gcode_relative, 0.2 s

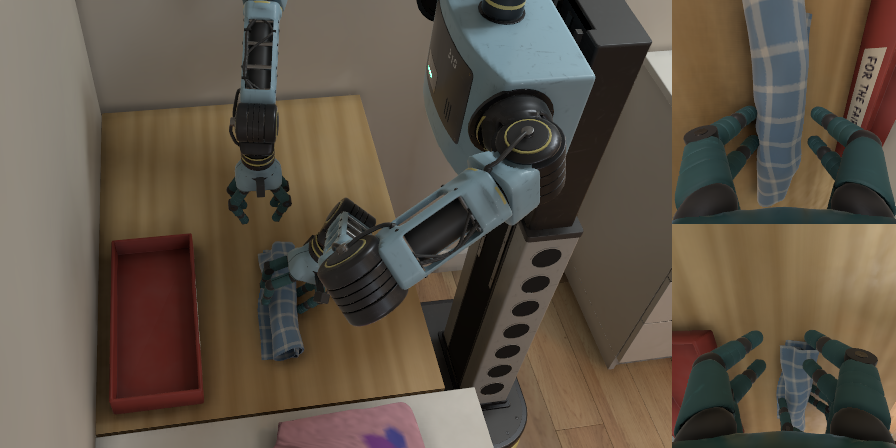R 409 -66 92, 0 0 -100, -100 2 0, 42, tips 18 -29 131, 19 29 131, -19 30 131, -19 -29 131. L 383 95 32, 50 -2 -87, 87 -2 50, 55, tips 18 36 131, 19 -36 131, -19 -36 131, -19 36 131. Base. Camera 493 927 1230, -15 -63 -76, -98 17 5

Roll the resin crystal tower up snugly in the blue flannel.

T1 G91 G1 X0.0 Y0.0 Z0.0 A0.0 B0.0 C0.0 S42.6
T2 G91 G1 X0.3 Y-0.6 Z0.2 A0.0 B0.0 C0.0 S52.3
T2 M100 (thumb) 0.0 -6.1 0.4
T2 M100 (index) 0.0 5.5 0.0
T2 M100 (middle) 0.0 5.5 0.0
T2 M100 (ring) 0.0 -6.1 -0.2
